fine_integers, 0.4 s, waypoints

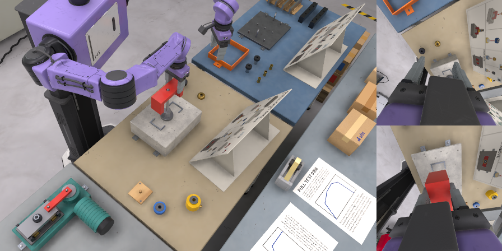R 390 52 224, -1 -1 -100, 96 -27 -1, 50. L 484 260 282, 0 0 -100, 64 -77 0, 70. Base. Camera 716 -770 1237, -16 54 -82, 91 40 8
38991,5213,22357,24978,19032,-167,4968,48441,26014,28236,-29514,-10746,-2,7029,0,0,0

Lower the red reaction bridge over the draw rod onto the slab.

38933,5145,16139,25019,19004,-125,3961,48421,25998,28251,-29515,-10749,-6,7029,33,1,7
